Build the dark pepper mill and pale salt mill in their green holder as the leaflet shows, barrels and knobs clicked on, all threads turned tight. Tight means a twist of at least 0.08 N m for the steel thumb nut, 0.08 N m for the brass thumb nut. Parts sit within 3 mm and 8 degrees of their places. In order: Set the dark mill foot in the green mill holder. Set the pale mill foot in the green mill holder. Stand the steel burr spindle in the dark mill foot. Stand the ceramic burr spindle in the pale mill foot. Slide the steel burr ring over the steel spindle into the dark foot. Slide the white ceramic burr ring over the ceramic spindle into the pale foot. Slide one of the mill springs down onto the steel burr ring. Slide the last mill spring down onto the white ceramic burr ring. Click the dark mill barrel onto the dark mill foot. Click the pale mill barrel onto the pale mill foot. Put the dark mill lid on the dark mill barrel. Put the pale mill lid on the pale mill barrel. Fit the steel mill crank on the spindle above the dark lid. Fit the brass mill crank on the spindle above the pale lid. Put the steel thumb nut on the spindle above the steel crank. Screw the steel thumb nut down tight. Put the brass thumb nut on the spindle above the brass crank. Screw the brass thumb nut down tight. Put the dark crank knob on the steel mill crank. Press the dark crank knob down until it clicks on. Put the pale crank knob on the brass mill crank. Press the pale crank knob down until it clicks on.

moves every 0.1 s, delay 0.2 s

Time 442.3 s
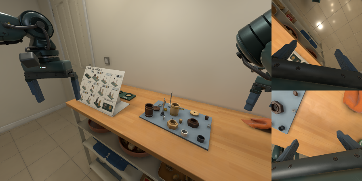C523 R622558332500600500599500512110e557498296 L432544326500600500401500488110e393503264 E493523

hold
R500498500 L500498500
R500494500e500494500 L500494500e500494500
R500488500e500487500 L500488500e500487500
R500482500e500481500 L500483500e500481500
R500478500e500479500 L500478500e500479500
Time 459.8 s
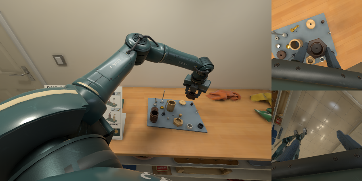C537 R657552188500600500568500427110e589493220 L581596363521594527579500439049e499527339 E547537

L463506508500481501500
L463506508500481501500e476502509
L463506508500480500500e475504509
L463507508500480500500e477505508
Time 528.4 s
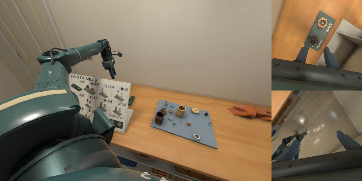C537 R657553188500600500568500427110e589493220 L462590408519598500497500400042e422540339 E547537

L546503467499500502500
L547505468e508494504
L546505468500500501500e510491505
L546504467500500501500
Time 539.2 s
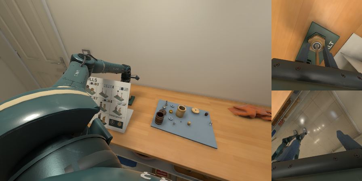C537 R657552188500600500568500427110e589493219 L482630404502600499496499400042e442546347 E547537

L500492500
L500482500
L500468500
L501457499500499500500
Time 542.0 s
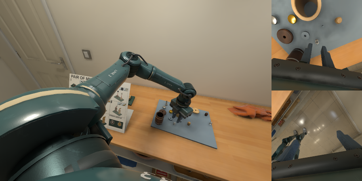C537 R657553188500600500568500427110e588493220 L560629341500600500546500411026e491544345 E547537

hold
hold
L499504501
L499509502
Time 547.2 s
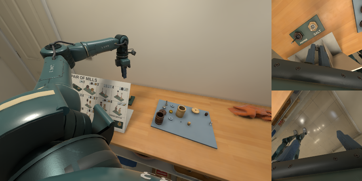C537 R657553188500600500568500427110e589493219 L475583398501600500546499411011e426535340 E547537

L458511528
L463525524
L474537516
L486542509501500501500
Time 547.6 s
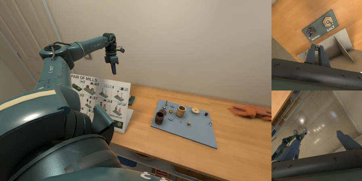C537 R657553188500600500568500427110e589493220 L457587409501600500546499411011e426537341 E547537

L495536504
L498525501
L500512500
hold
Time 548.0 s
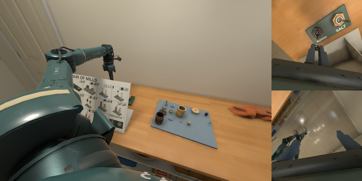C537 R657553188500600500568500427110e589493219 L454601412501600500546500411011e427540341 E547537

hold
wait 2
L502502501
L504504502
L504505502
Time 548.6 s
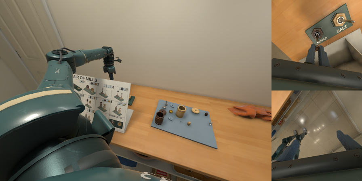C537 R657553188500600500568500427110e589493220 L454603412501600500546500411011e427540341 E547537

L502505501500499499500
L501507500
L500510500500500500500
L500514500
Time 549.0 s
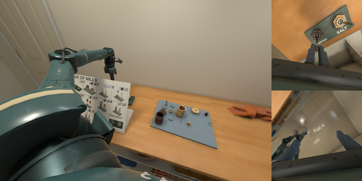C537 R657553188500600500568500427110e588493220 L455605412501600500547500412011e428540342 E547537

L500517500
L501524500
L500530500
L500533500
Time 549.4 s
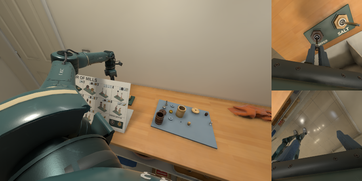C537 R657553188500600500568500427110e589493220 L455610412501600500547500412011e429542343 E547537

L500531500
L500523500
L500515500
L501511500
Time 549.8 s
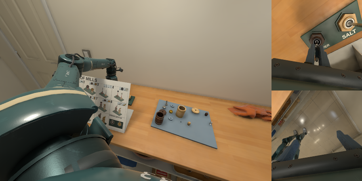C537 R657553188500600500568500427110e589493220 L455624412501600500547500412011e433545344 E547537

L500509500
hold
L500501500
L500500500
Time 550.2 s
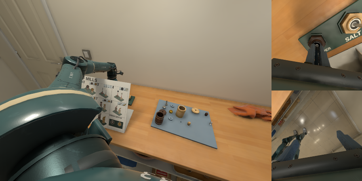C537 R657553188500600500568500427110e589493220 L455629412501600500547500412011e435547345 E547537

hold
L500500500500500500515
hold
hold
hold
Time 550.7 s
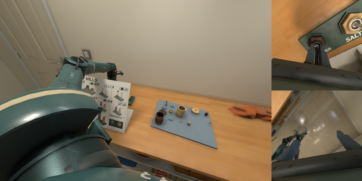C537 R657553188500600500568500427110e589493220 L455630412501600500547500412017e435548345 E547537

L500499500
L500492500
L500482500
L500467500
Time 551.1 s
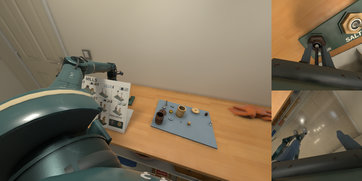C537 R657553188500600500568500427110e589493219 L455628412501600500547500412026e434547345 E547537

L502456500
L506449498
L514449495
L526458489500501499500
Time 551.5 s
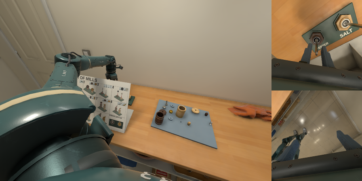C537 R657553188500600500568500427110e589493220 L456614412501600501547500412026e431544343 E547537

L538470483500502498500e499489499
L547485479500503498500
L551497478500503499500
L552506477500503499500
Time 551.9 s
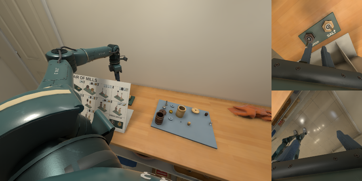C537 R657553188500600500568500427110e589493220 L468598407503600501545500411026e428539342 E547537

L552508477501503498500
L552508477501503497500
L552508477500503498500e523494508
L552508477500503498500e526492508
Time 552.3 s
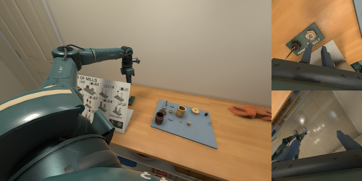C537 R657553188500600500568500427110e589493220 L490600397505600502541500409026e432538344 E547537

L551508477501503498500
L551509477501503498500
L551509477500503498500
L552508477500502497500
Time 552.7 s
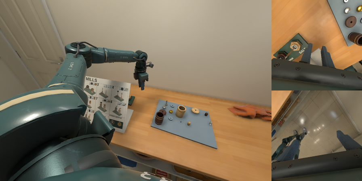C537 R657553188500600500568500427110e589493220 L512603387507600503537500407026e443535347 E547537

L552508477501502497500
L551508477501503498500
L551508477501503498500e541499500
L551508477500503498500e542498497
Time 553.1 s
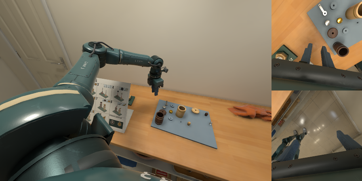C537 R657553188500600500568500427110e589493220 L534607377510599503534500406026e457535349 E547537

L551508478500503498500e543502495
L551508478501503498500
L552508477501503498500
L552508477501503498500
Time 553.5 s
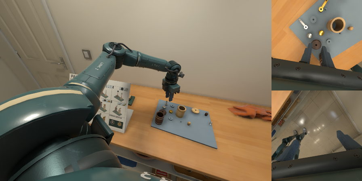C537 R657553188500600500568500427110e589493220 L555610367513599503529499404026e476535348 E547537

L551508477501502498500
L551508477501502498500
L550510478500503498500
L543518481500503498500
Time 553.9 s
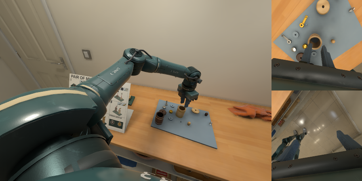C537 R657553188500600500568500427110e589493220 L577614357515599504526500403026e495540343 E547537

L534526485501502498500
L520526491
L508521497
L501512500
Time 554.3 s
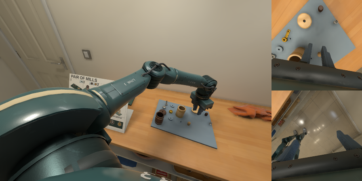C537 R657553188500600500568500427110e588493220 L594622349517598503522499403026e513548332 E547537

hold
hold
hold
hold
B503496500
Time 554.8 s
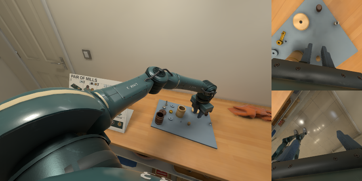C537 R657553188500600500568500427110e589493220 L595626349517598504523500403026e515552329 E547537

B507488500
B512479499
B515473499
B517470499
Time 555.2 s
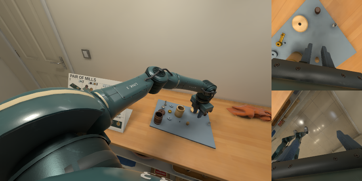C537 R657552188501600500568499427110e588493220 L595626349518598504523500403026e515552329 E547537

B518469499
B516472499
B513477499
B509485500
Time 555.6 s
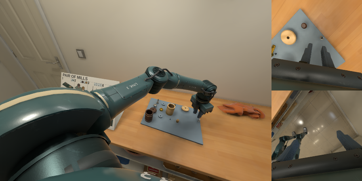C537 R656553188500600500568500427110e588493220 L595626349517598504523500403026e515552329 E547537

hold
L499500501
hold
hold
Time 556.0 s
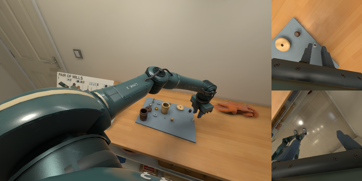C537 R656553188500600500568500427110e588493220 L595627349517598504523500403026e515552329 E547537

hold
hold
hold
hold
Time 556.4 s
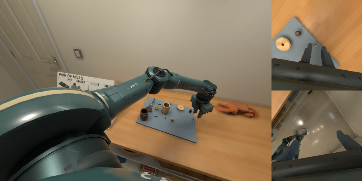C537 R657553188500600500568500427110e588493220 L595627349517598504523500403026e515552329 E547537

hold
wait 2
Le504493498
Le504489497
hold
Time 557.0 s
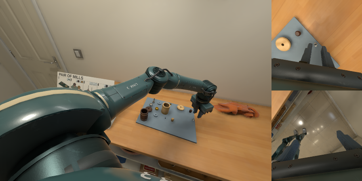C537 R657553188500600500568500427110e589493220 L595626349518598504523500403026e515552329 E547537

Le502494498
hold
hold
hold
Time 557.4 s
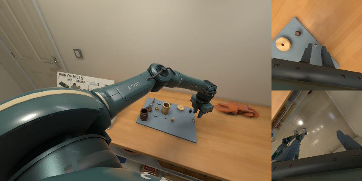C537 R657553188500600500568500427110e589493220 L595627349518598504523500403026e517548328 E547537

L499505500
L498511501
L498518501
L498522500
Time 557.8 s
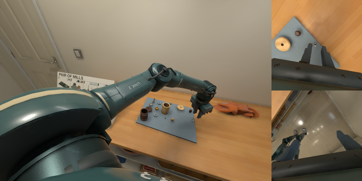C537 R657553188500600500568500427110e589493220 L595628349518598504523500403026e517549328 E547537

L499521500
L499515500
L500508500
L500504500
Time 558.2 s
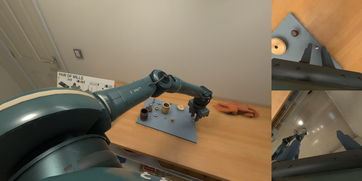C537 R657553188500600500568500427110e589493220 L594636349517598504523500403026e518554327 E547537

hold
L500500500
L500500500500500500483
hold
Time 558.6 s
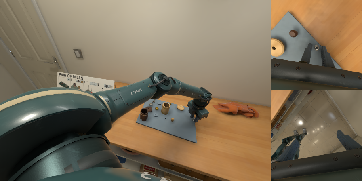C537 R657553188500600500568500427110e589493220 L594638349518598504523500403026e518556326 E547537

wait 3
L500500500500500500497
hold
hold
L500492500
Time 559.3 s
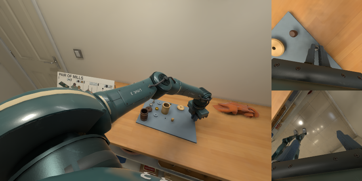C537 R657553188500600500568500427110e589493220 L594638349518598504523500403011e518556326 E547537

L499482501
L495468503500497500500
L489459505499494500500
L479460511499489500500
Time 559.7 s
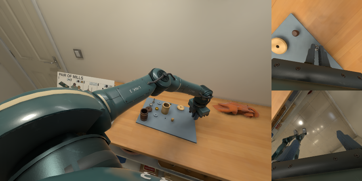C537 R657553188500600500568500427110e589493220 L593631350517598504524500403011e516550329 E547537

L469468515499484500500
L463481517500482500500
L462490517500481500500e465484519
L462495517500481501500e466490516
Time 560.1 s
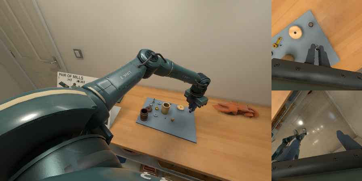C537 R657553188500600500568500427110e589493220 L584617354517598506540499409011e507539336 E547537

L463496517499481501500e468494514
L463496517500481500500e468496513
L462496517500480500500e468495511
L462496518500480501500e466500510
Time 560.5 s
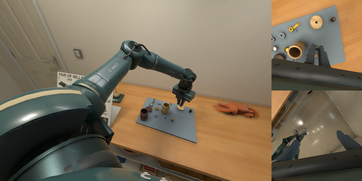C537 R657553188500600500568500427110e589493220 L566615363514598511567499426011e489533344 E547537

L462496518500481501500e467503509
L462496517500481500500e467498506
L462496517500481500500e468500505
L462496517500481501500e468504504
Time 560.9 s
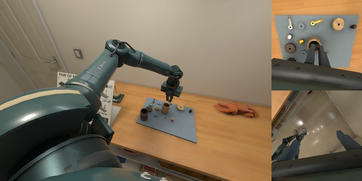C537 R657553188500600500568500427110e589493219 L552613369510598515583499445011e479533347 E547537

L462496517499481501500
L462496517500481500500
L462496517500481500500
L462496517500481500500e471505499
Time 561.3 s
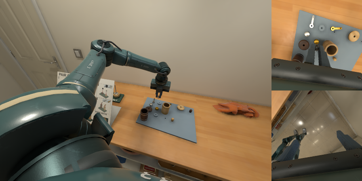C537 R657553188500600500568500427110e589493219 L535611377506599516596499470011e465533349 E547537

L461496517500481501500e472506498
L462496517500480501500e474505497
L462496517500480501500
L461496517500481501500
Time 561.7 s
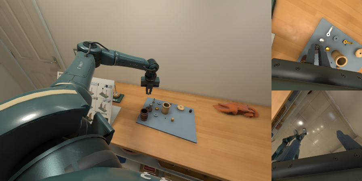C537 R657553188500600500568500427110e589493219 L519610384501598517600499498011e452535349 E547537

L462496517500481500500
L462495517500481500500
L462495516500481500500
L462496516500481501500
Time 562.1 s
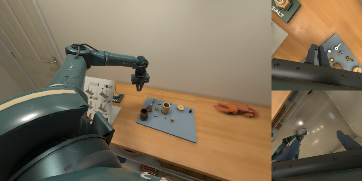C537 R657553188500600500568500427110e589493220 L503608391496599516596500527011e442537347 E547537

L462496516500481501500
L462496517501481500500
L462496517501481500500
L462496516500480501500
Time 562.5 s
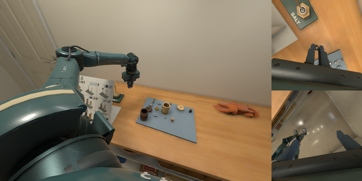C537 R657553188500600500568500427110e589493220 L487606398491599514585500553011e435538344 E547537

L462495516500481501500e493500497
L464496515500482501500e495497497
L467496514500483500500e495502498
L475497511500487500500e497505499
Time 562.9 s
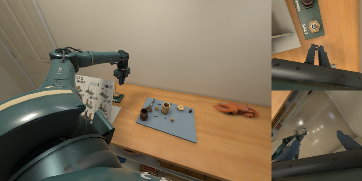C537 R657553188500600500568500427110e589493220 L469604406487598511564500577011e429539342 E547537

L482499507500491501500
L492499503
L498499501
L500500501501500500500
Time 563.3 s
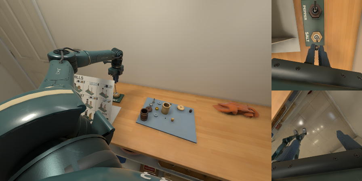C537 R657553188500600500568500427110e589493220 L461603409485598508553501585011e428540342 E547537

hold
hold
L495502502499500499500
L491504504
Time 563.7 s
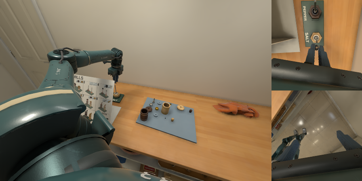C537 R657553188500600500568500427110e589493220 L461603409485598509553500585011e428540342 E547537

L493505503500500499500
L497504502500500499500
L499506500
L500510500
